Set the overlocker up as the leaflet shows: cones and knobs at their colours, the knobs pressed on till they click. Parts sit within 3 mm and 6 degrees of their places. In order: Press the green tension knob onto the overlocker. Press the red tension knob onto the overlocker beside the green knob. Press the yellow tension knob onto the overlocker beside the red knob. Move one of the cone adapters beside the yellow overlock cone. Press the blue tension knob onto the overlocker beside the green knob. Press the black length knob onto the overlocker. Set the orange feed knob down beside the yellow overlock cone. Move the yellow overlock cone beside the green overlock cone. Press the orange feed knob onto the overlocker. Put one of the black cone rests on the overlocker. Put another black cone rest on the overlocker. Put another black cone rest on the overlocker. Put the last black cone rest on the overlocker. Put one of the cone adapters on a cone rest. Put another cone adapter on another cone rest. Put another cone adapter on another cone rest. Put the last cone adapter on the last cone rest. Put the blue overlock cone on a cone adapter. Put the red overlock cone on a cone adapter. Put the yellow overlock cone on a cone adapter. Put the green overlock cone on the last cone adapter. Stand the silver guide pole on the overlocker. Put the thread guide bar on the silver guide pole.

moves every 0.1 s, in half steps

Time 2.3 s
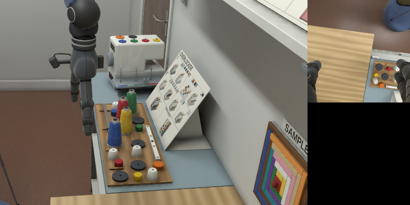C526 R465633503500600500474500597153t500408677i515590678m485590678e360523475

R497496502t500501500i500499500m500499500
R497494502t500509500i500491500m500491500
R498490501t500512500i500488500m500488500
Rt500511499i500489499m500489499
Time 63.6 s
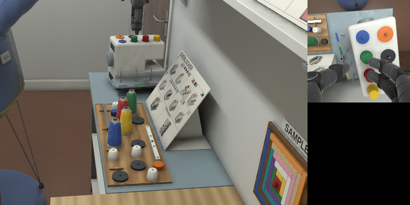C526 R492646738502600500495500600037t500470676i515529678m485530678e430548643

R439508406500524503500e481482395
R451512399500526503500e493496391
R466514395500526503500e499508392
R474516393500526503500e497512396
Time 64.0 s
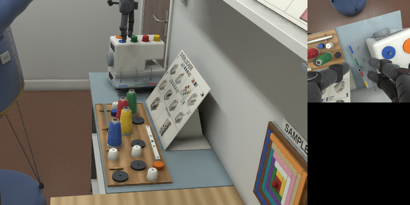C526 R482648719501600500512500599037t500470676i515529678m485530678e427546619

R480520394498526501500e495516400
R482528397498528501500e499522404
R486542404498526501500e504530411
R489562415498526501500e511538420
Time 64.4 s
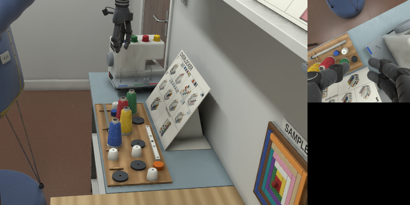C526 R477655694501600500533499594037t500470676i515529678m485530678e426550597

R490578426498526501500e517546431
R491590441498526501500e525554442
R493596455498524501500e533558454
R492602468500524500500e536558469
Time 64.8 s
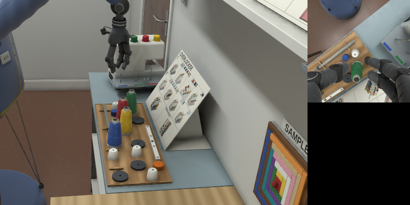C526 R476675680500600500551500586037t500470676i515529678m485530678e430561584

R494604477499524498500
R494604487499522498500
R497598492500518500500
R496580495500514500500e540566486
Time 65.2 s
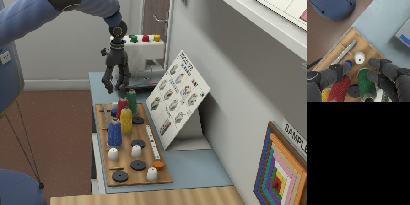C526 R475697676500600499564501577037t500470676i515529678m485530678e440574581

R498554497500510500500
R497524500
R497504502
hold
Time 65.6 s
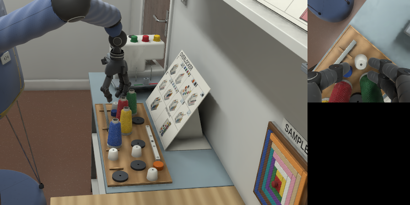C526 R475705675500600500567501574037t500470676i515529678m485530678e443580580

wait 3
R500498503
hold
hold
R502510503
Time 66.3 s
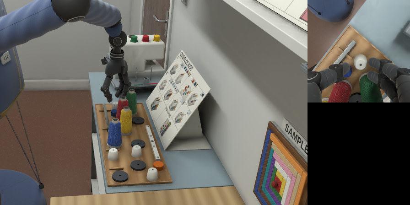C526 R475705676500600500567500574037t500470676i515529678m485530678e443580580

R507524502
R504532502
R500530500
R498524501500500497500
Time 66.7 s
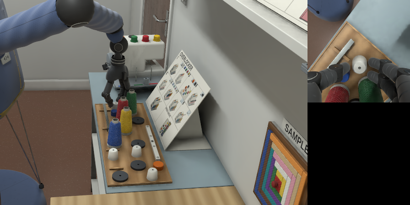C526 R476712675500600500567501574037t500470676i515529678m485530678e446584581

R497516502
R497506502
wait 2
Rt500503500i500496500m500497500
Rm500496500
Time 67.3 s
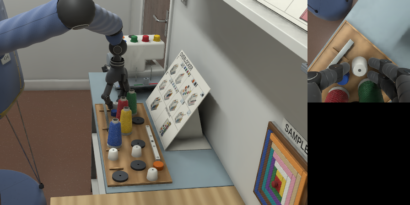C526 R476714676500600500567500574036t500470676i515528678m485529678e447586580

Rt500503500i500496500
Rt500503500i500496500m500496500
Rt500503500i500496500m500496500
Rt500503500m500496500
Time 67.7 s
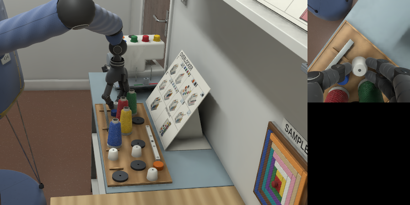C526 R476714676500600500567500574026t500475676i515523678m485524678e447586580

Rt500503499i500497499
Rt500514495i500489496m500489496
Rt500524490i500481493m500482493
Rm500483493
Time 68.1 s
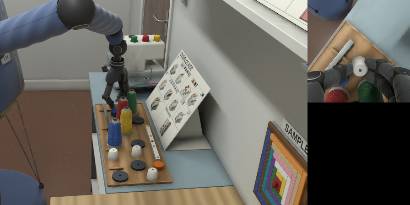C526 R476714676500600500567500574020t500478675i515521677m485521677e447586580

Rm500484494
Rt500519492i500483494m500485495
Rt500518493i500484495m500486496
Rt500517494m500487496
R498496501t500516494i500485495m500488496
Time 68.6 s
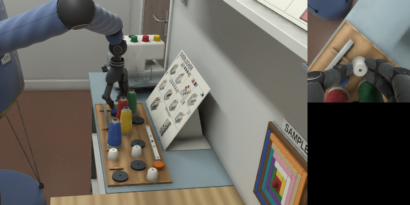C526 R476714676500600500567500574020t500478675i515521677m485521677e447586580

R498482501t500515494i500486495m500489496e493490498
R498462501t500514495i500488496m500490497e486478496
R502436499t500513495m500491497e477468490
R502418493t500512496i500489496e468462485
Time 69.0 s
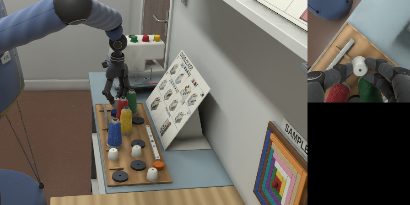C526 R477707675501600500567500574021t500478675i515521678m485521677e444581580

R508406484t500511496m500492497e460456481
R513402474i500490496e456456476
R519406460t500511496i500490497m500493498e454460470
R526416446e454468465
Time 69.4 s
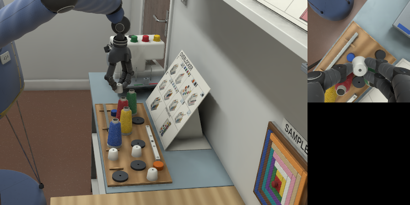C526 R479687669501600500567499574021t500478676i515521677m485521677e434571574

R534434430e458480459
R540452418t500510497i500490497e464492457
R544472410e471502457
R546488410e478510459
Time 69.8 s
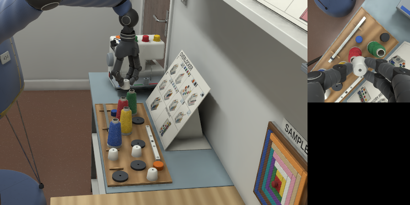C526 R488676652500600501567499574021t500477676i515521678m485521677e425568564

R545506409e485518461
R544522410t500509497i500492497m500494498e490524462
R540542418t500508497e498532466
R536562429m500495498e508542468
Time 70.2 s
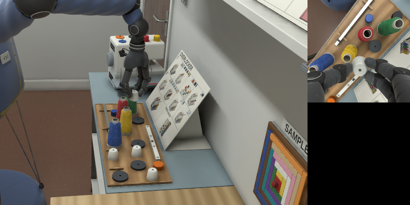C526 R497680632500600501567500574021t500477676i515521678m485521677e422573556

R527580443e516550472
R519590457e520552477
R512596473t500509497e524554481
R506594485m500494498e527554486
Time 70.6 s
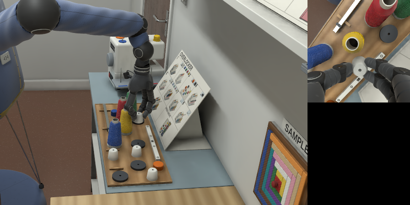C526 R502697622500600500567500574021t500477676i515521678m485521677e426583551

R501578494t500510496e524546491
R500556500e518534494
R498528501e509522495
R497506502500500500500e503508498
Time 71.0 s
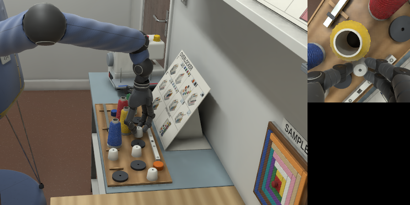C526 R503713621500600500567500574021t500478676i515521678m485521677e430590550

Rt500510496i500490497m500493498
R498496501t500511496m500492498
hold
R498502501
